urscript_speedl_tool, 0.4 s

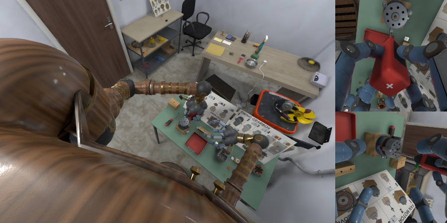R 305 843 292, -69 62 39, -3 -56 83, 116, tips 0 -68 179, 67 0 179, 0 67 179, -67 0 179. L 180 790 413, -2 100 0, -35 0 94, 35, tips 0 27 179, 29 -1 179, 0 -27 179, -26 -1 178. Base. Camera 1137, 0 88 48, 100 0 0

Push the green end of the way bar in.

speedl(in_tool([0.040, 0.031, 0.144, 0.00, 0.00, 0.00]), a=5) # right
rq_move(103) # right
set_thumb([0.000, 0.000, 0.000]) # right
set_index([0.000, 0.000, 0.000]) # right
set_middle([0.000, 0.000, 0.000]) # right
set_ring([0.000, 0.000, 0.000]) # right
speedl(in_tool([0.002, 0.001, -0.024, -0.01, -0.01, 1.58]), a=5) # left
rq_move(229) # left
set_thumb([0.000, 0.000, 0.000]) # left
set_index([0.000, 0.000, 0.000]) # left
set_middle([0.000, 0.000, 0.000]) # left
set_ring([0.000, 0.000, 0.000]) # left
set_base([0.000, 0.000, 0.000])
